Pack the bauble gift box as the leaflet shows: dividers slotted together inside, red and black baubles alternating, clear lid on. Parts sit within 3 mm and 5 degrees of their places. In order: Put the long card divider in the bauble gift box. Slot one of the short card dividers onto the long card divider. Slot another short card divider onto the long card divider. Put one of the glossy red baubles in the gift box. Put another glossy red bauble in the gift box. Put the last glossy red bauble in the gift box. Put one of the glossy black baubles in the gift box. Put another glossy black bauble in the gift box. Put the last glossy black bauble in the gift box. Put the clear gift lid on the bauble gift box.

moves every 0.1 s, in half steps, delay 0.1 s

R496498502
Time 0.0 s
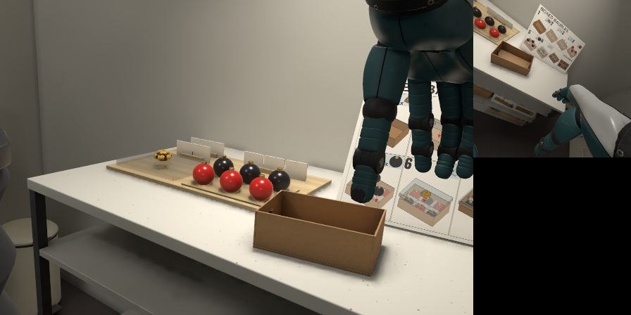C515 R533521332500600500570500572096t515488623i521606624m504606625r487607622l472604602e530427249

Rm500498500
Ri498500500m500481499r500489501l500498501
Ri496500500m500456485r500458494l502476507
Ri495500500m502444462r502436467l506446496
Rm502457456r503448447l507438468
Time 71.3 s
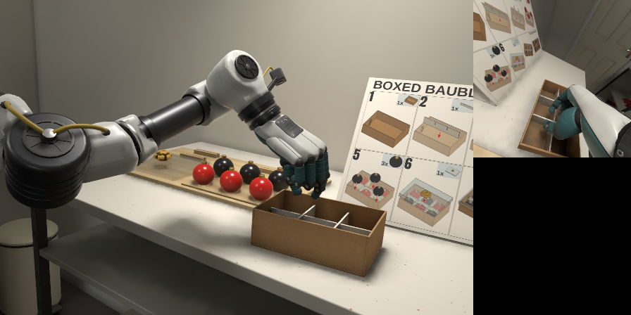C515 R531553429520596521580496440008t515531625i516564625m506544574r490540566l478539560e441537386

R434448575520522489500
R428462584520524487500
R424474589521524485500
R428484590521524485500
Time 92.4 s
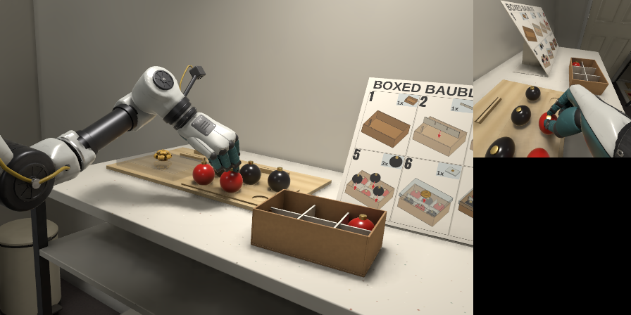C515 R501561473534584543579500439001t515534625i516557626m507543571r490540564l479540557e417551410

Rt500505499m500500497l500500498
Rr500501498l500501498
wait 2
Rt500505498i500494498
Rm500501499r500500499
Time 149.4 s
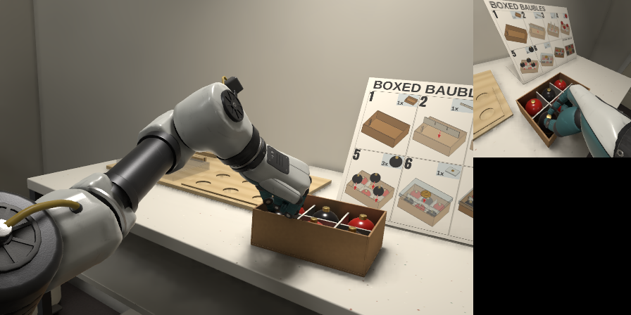C515 R521561418503584554600500495001t516535625i516558626m507544567r490542560l479540554e454543326

hold
hold
R497498501
R497502501
R497506501
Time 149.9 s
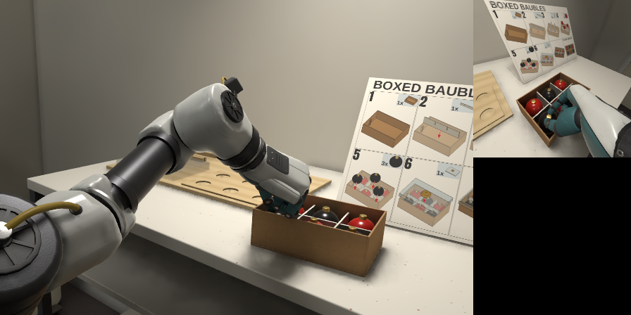C515 R521562418503584554600500495001t516535625i516558626m507544567r490542560l479540554e453544326

R498506499
hold
hold
hold
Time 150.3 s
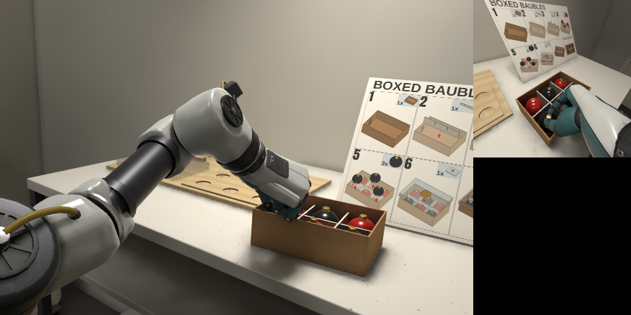C515 R521563418503584554600500495001t516535625i516558626m507544567r490542560l479540554e453544326

Rt500504499i500497499
Rt500501500i500499500
Rt500499500i500501500
Rt500497500i500503500
R497498501t500495500i499505500
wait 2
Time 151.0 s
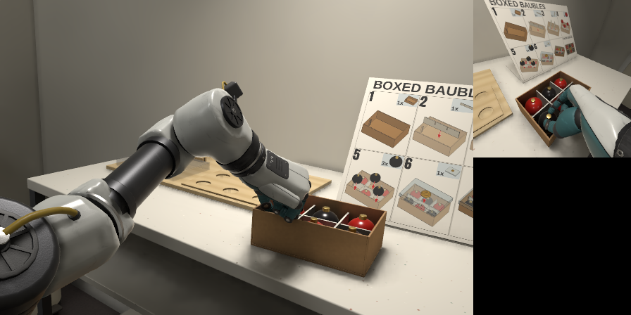C515 R521563418503584554600500495008t516530625i515562626m507544567r490542560l479540554e453544327

Ri500502500
Ri500501500m500500502r500500502l500500502
Rm500501503r500498503l500499504
Rt500501500i500499500m500501504r500498504
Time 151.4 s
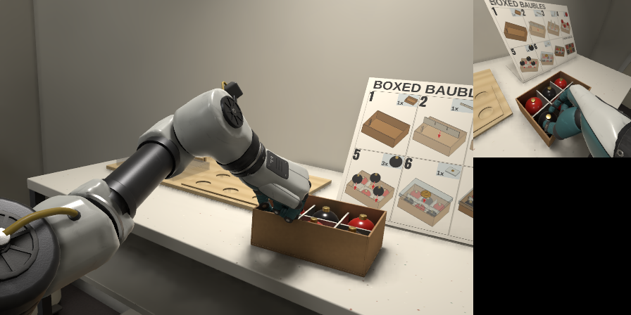C515 R521563418503584554600500495009t516530625i515564626m507544569r490541562l479540556e453544327

Rm500500502
R497494501m500500502r500500502l500500502
R497482501m500500502r500500502
R498468499
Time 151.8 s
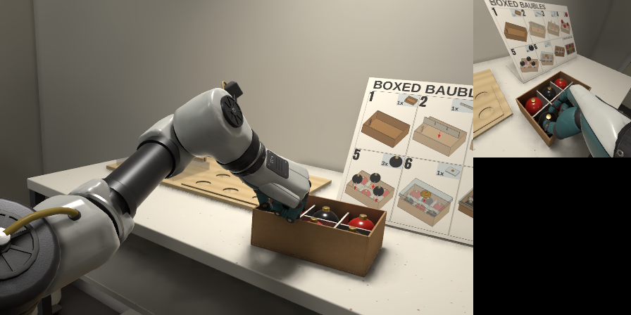C515 R521562418503584554600500495008t516530625i515563626m507544572r490540565l478539559e453544327

R503452497r500500501
R510446495m499499501
R519456494502498501500
R523472493m500499501
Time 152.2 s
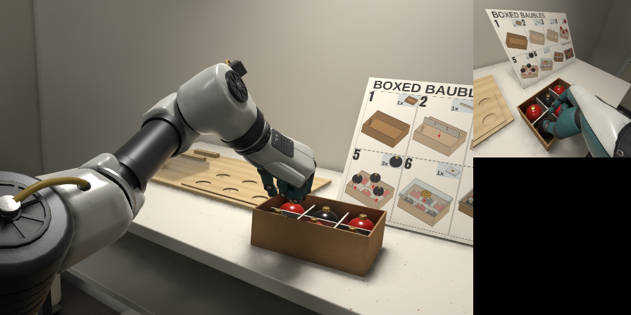C515 R523553418502584554600500495008t516530625i515563626m506544573r490540566l478539560e458536324

R517484495500500500500
hold
hold
hold
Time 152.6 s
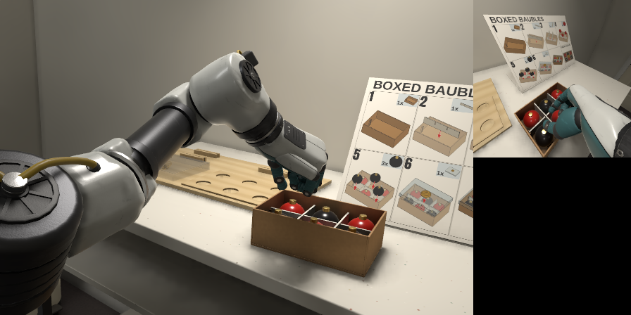C515 R526551417502584554600500495008t516530625i515563626m507543574r490540566l478539560e459534324

hold
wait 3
R489482513500496500500t499496500i499505500
R479470529500492500500t499484500i499517500
R462464555501488498500t500479500i500521500
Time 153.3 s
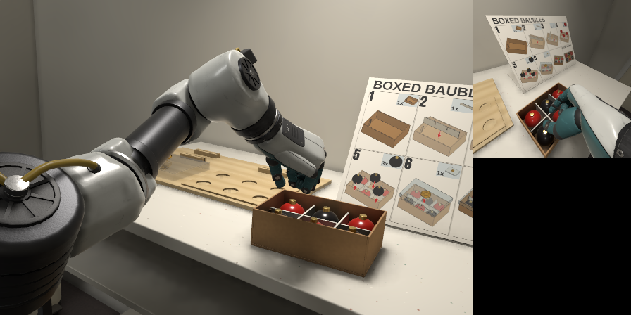C515 R524549419501584554600500498015t515526625i515568626m507543574r490540566l478539560e459536327

R448468575501484498500t500483499
R439474591500480500500
R435480594500478500500
R435486594500476500500
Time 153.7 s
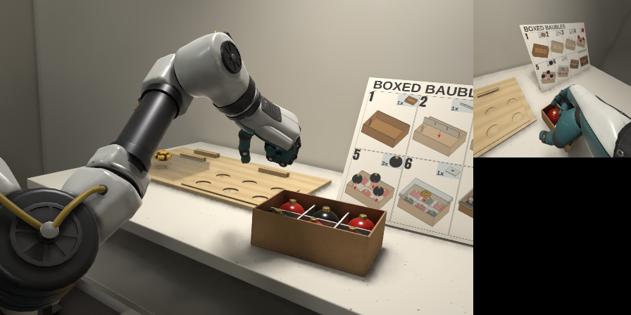C515 R513544436494584554599500511039t515509624i515584626m507543574r490540566l478539560e453551352

R436488592500478500500
R437488590500478500500
R434492591500478500500
R436494592500478500500
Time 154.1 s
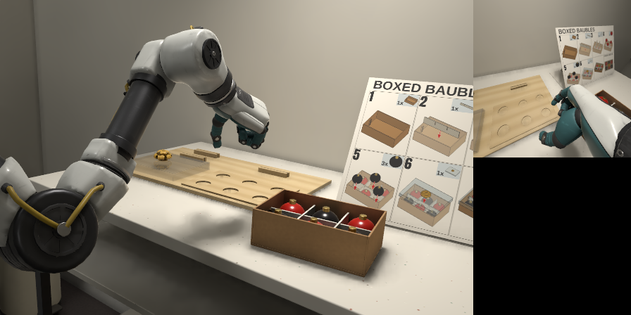C515 R500543455485584553596500527040t515509624i515584626m507543574r490540566l478539560e443556377

R435498594500478500500
R436500592501478498500
R434502591501478498500
R434504591500478500500
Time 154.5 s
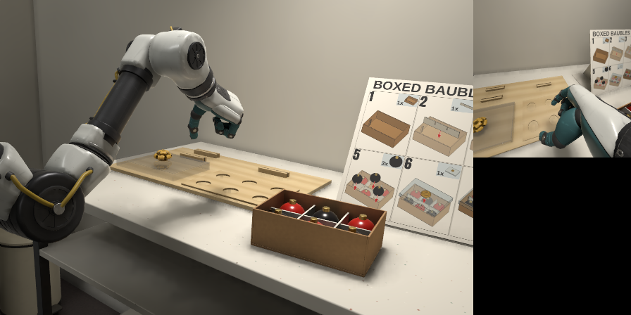C515 R487543475478584549591500542040t515509624i515584626m507543574r490540566l478539560e431554396

R436508592500478500500
R437512590502478501500
R436514592502478501500
R437520590500480500500
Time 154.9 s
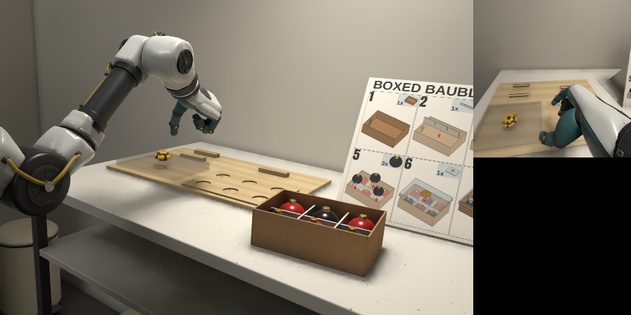C515 R474546494469584545583501556040t515509624i515584626m507543574r490540566l478539560e422549409

R439528585501482498500
R448538569503486499500
R461542550502490501500
R477536530
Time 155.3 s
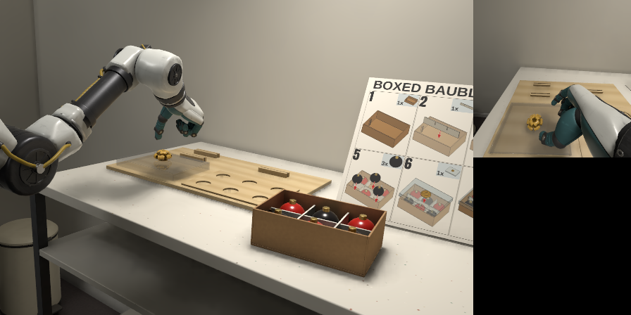C515 R464554508465584542576500564040t515509624i515584626m507543574r490540566l478539560e415546415

R486528516500498500500
R492516506
hold
hold
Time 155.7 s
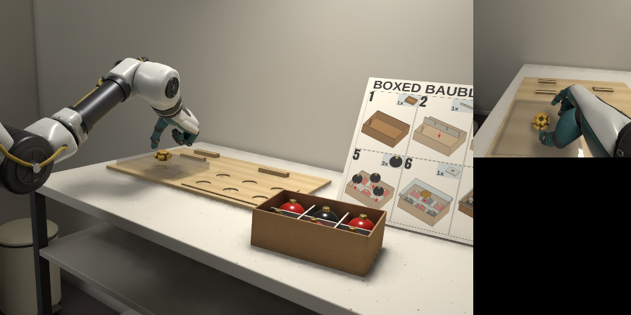C515 R462559511464584541576501565040t515509624i515584626m507543574r490540566l478539560e414546415

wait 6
R497496497
hold
hold
hold
R492510506
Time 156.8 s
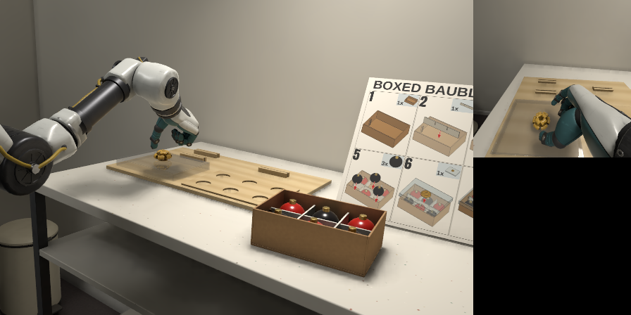C515 R462558510464584541576500565040t515509624i515584626m507543574r490540566l478539560e414546415

R485522512
R482530515
R483528513501500498500
R486524510
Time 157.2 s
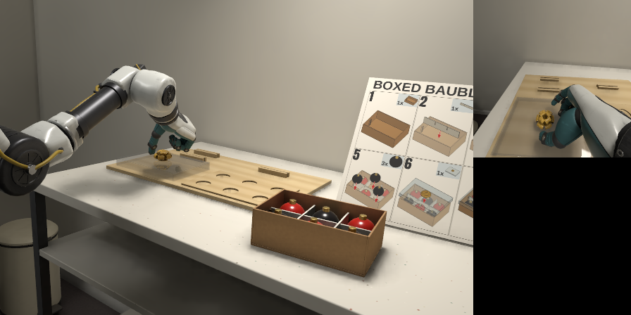C515 R460564513464584541576500565040t515509624i515584626m507543574r490540566l478539560e412547415

R489516507
R494506504
hold
hold
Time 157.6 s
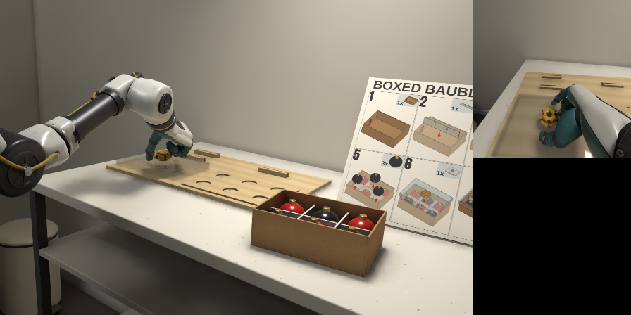C515 R459567514465584541576500565040t515509624i515584626m507543574r490540566l478539560e411547415

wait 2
Rt500506500i500496499
hold
Rt500506500i500495500
Rt500504500i500495500
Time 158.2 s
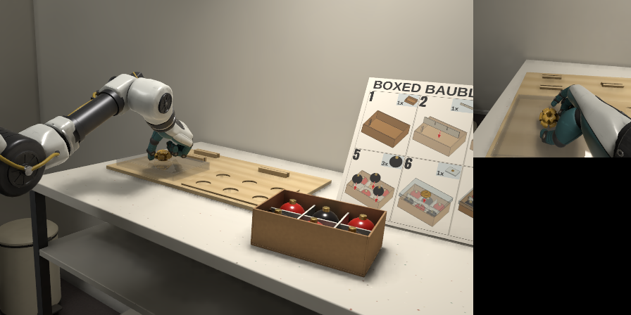C515 R459567514465584541576500565032t515514624i515580625m507543574r490540566l478539560e411547415

Rt500503500i500495500
Rt500503500i500495500
Rt500503500i500496500
Rt500504500i500496500
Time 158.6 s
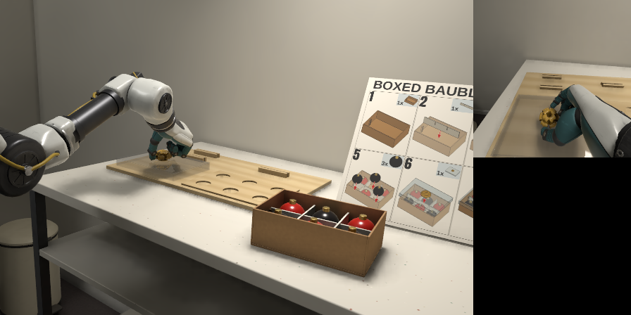C515 R459567514465584541576500565026t515518624i515574625m507543574r490540566l478539560e411547415

Rt501500500i500499500
Rt500504500i500495500m500500499r500500499l501500499
Rt501509499i501491499m500500497r500500497l501500497
Rt500511498i501489498
Rm500500497r500500497
R496496501t500513498i501488498m500500497r500500497l501500497
Rt501513498m500500497
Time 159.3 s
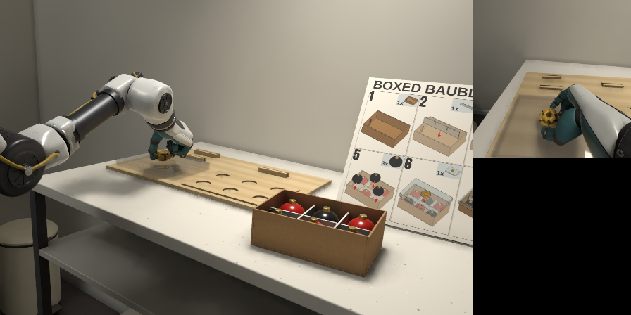C515 R459567514465584541576500565024t515519624i515573625m507543571r490540562l479539557e411547416

Rm500500497r500500497
Rm500500497r500500497l500500498
hold
Rm500500497r500501498l500501498
hold
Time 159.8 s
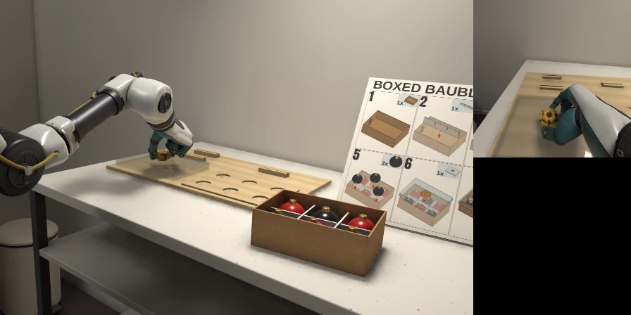C515 R458567514465584541576500565024t515519624i515573626m507544564r491540558l479540552e411547416

hold
Rt501512498m500501498r499501499l500501499
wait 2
R498480499r500501499l500501499
R499462497
R506438489
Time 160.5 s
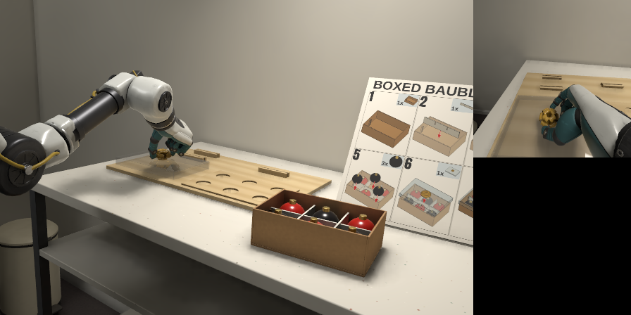C515 R459563514465584541576500565025t515519624i515573626m507545563r490542556l478542551e411546416

R517428476r500502499
R537424454500498500500
R553434434
R564450421
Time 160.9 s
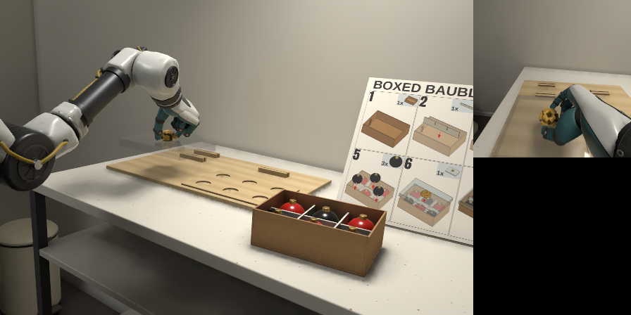C515 R466550506465584541576500565025t515519624i515573626m507545563r490543556l478542551e418545415

R568464416500498500500
R571472412500496500500
R571476412
R573478413
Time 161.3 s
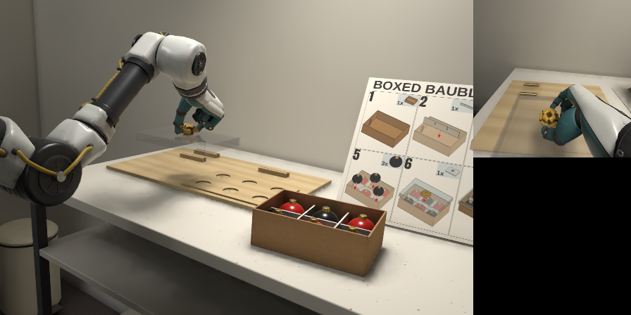C515 R480544488464584541574499567025t515519624i515573626m507545563r490543556l478542551e432548404

R571482412500498500500
R571484411500496500500
R571486411
R571488411500498500500
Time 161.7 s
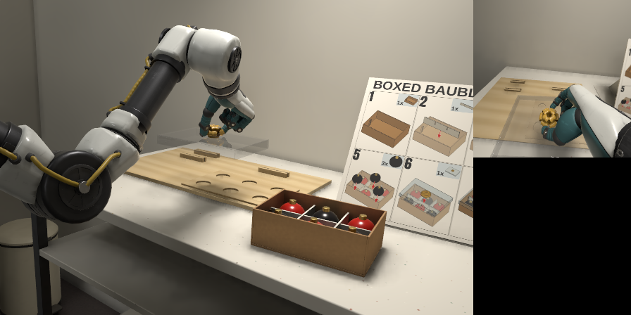C515 R495542470463584540573500568025t515519624i515573626m507545563r490543556l478542551e448547386

R571490412500498500500
R571494412
R573496411500498500500
R571498411500498500500
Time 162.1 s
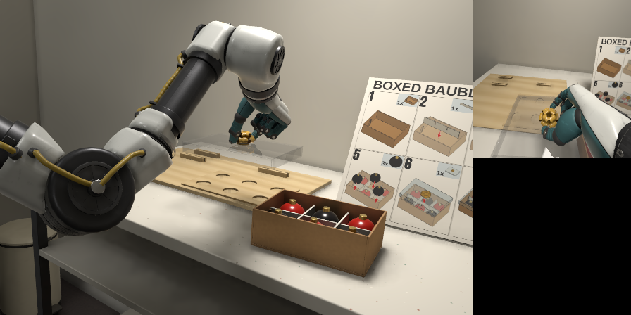C515 R510541452463584540572500569025t515519624i515573626m507545563r490543556l478542551e460541368

R571500411500498500500
R571504412500498500500
R571506412500498500500
R571510412500498500500
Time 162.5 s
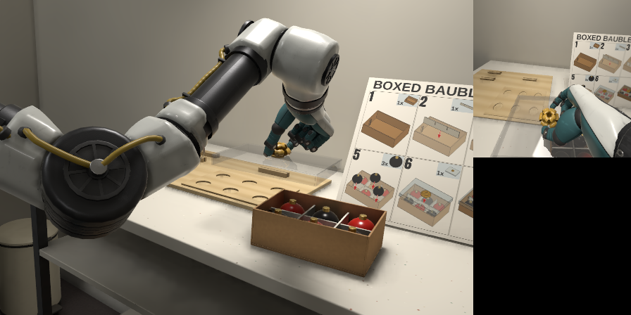C515 R526542434462584539571500570025t515519624i515573626m507545563r490543556l478542551e466533353

R567512417
R553518434
R536524451499498497500
R518524472
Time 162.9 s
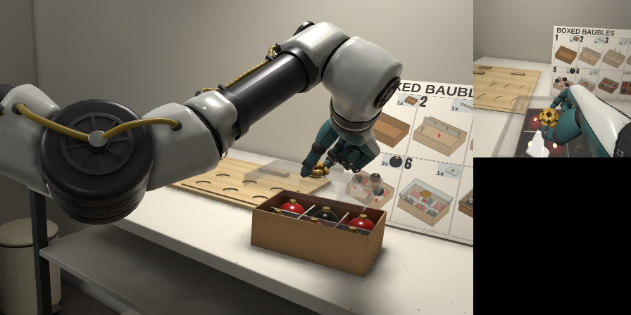C515 R538547419461584538570500571025t515519624i515573626m507545563r490543556l478542551e469527350

R505520487
R497510497
R496502499
hold
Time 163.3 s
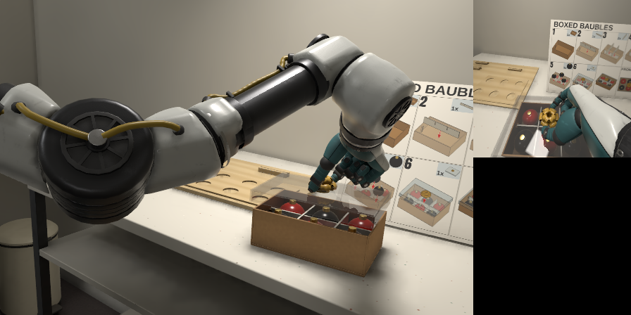C515 R539550418462584538570500571025t515519624i515573626m507545563r490543556l478542551e469527349

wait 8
R494494500
hold
hold
hold
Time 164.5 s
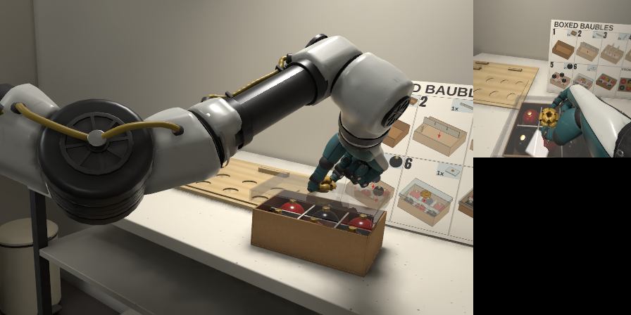C515 R538550418462584538570500571025t515519624i515573626m507545563r490543556l478542551e469527349

hold
R496500499
R496504499502502501500
R496508499
R496508499
R496506501
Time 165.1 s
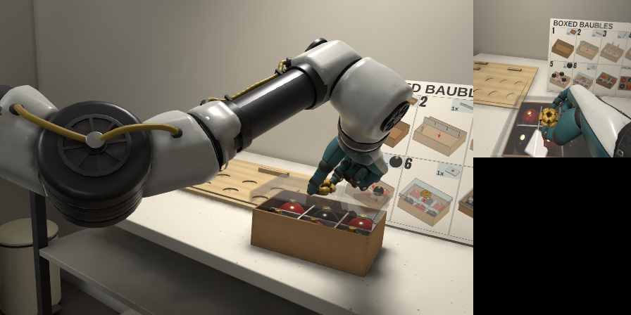C515 R539552418462584539571500571025t515519624i515573626m507545563r490543556l478542551e468528348

R496506501
R496506499
R496506499
R496506499
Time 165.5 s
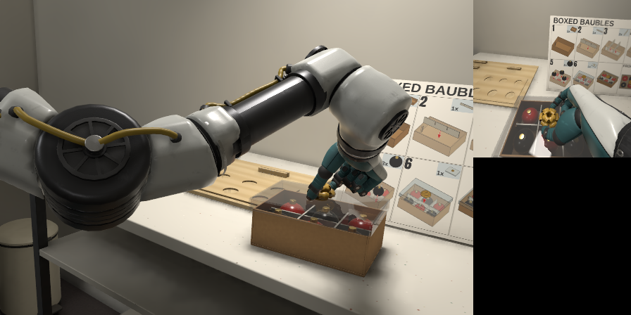C515 R539554418462584539571500571025t515519624i515573626m507545563r490543556l478542551e468529349

R496506499
R496506499
R496506499
R496508499
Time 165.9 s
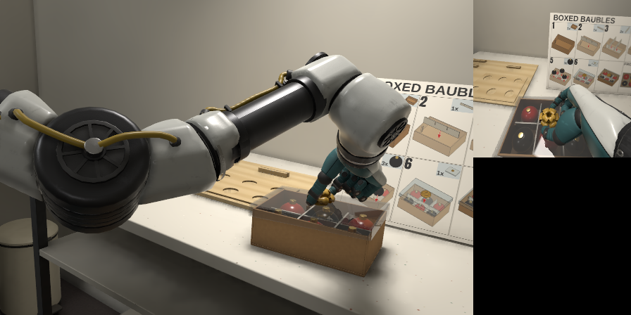C515 R539556418462584539571500571025t515519624i515573626m507545563r490543556l478542551e468529349

R496506499
R496502501
R496498501
hold
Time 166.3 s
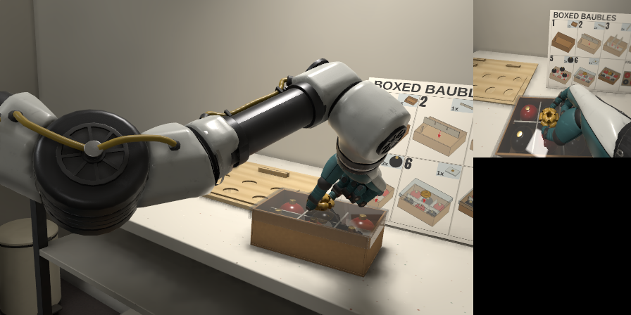C515 R539558418462584539571499571025t515519624i515573626m507545563r490543556l478542551e467530349

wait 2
Rt500506499i501494499
Rt500501500i500500501
Rt500498500i500502500
Rt500496500i500504500
Rt500490500i500511499m500499503r500499502l500499501
Rt500489500i500512499m500499506r500496504l501497503
Rt500493500i500508500r500499505l501498505
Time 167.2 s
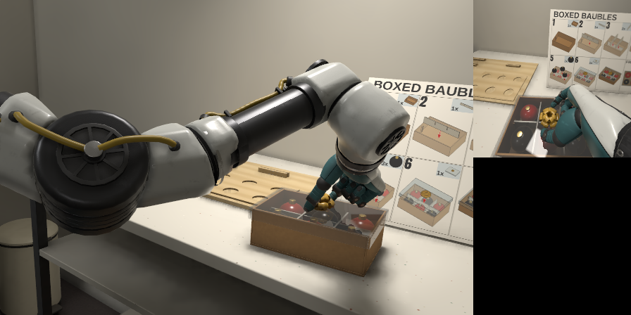C515 R539558418462584539571500571038t514510624i515583625m507544565r490542557l478541552e467530349

Ri500502500m500500506r500499503
Rt501501500m500500506r500500506l500500502
Rl500500502
Rr500499505
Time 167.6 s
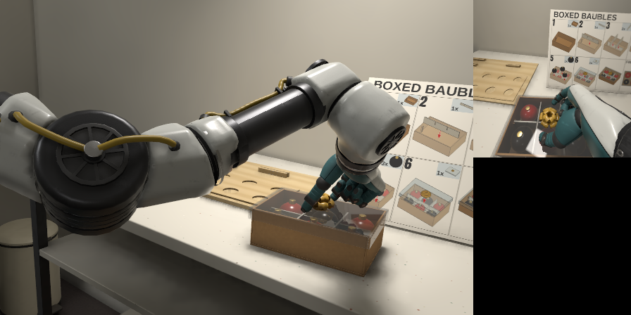C515 R538558418462584539571500571041t515508624i515586625m507543573r490540564l479539556e467530349

Rl500500502
R496488499l500500502
R496476499
R496460499l500500502
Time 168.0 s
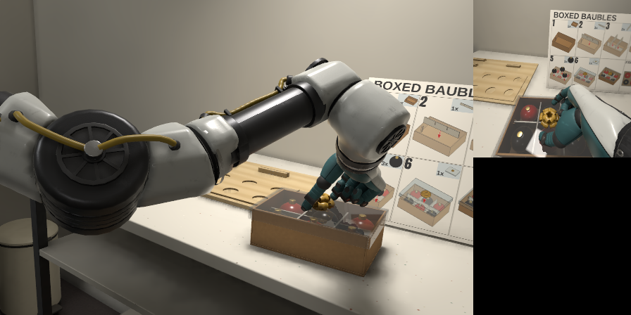C515 R539556418462584539571500571041t515508624i515586625m507543574r490540566l478539558e468529349

R494450498
R483436500
R466424505l501500500
R449418508
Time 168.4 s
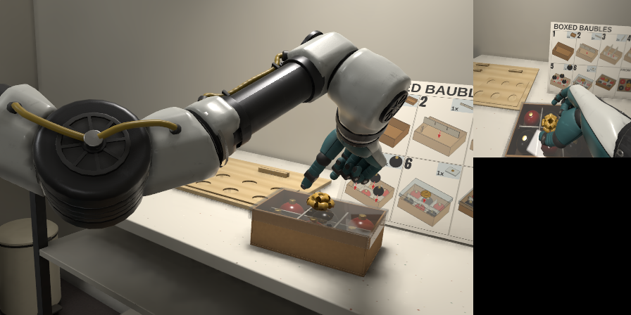C515 R536545419462584539571499571041t515508624i515586625m507543574r490540566l478539560e469526345

R431420510
R422428511500500500500
R420436512
R428450511
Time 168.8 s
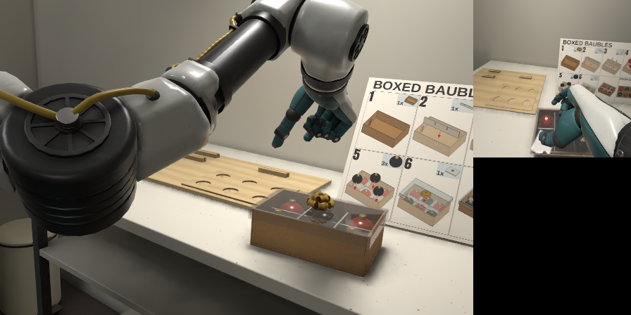C515 R522530421463584539571499570041t515508624i515586625m507543574r490540566l479539559e468521333

R444462510
R466478507
R484488503
hold
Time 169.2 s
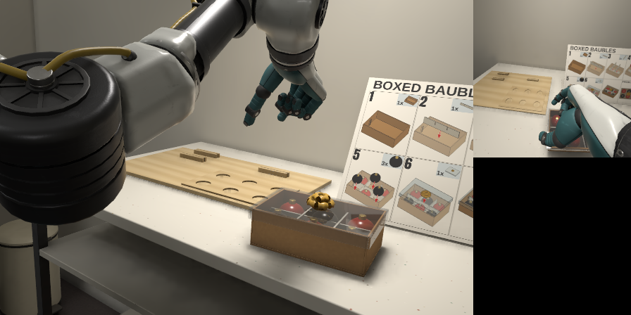C515 R514526423462584539571499570041t515508624i515586625m507543574r490540566l479539559e468516327

hold
hold
hold
hold
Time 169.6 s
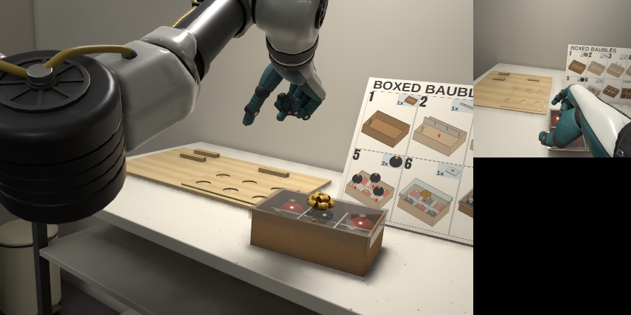C515 R514526423462584539571499571041t515508624i515586625m507543574r490540566l479539559e468516327

hold
hold
R498496499
hold
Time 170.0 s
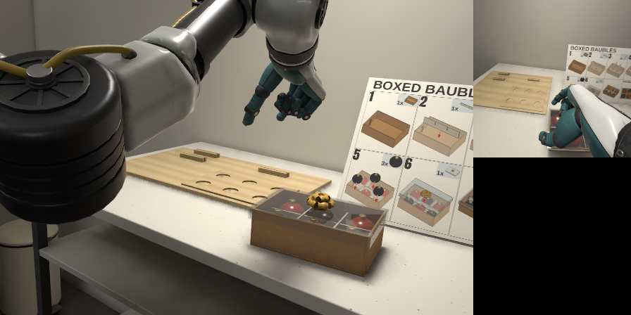C515 R514526423462584539571499571041t515508624i515586625m507543574r490540566l479539559e468516327

hold
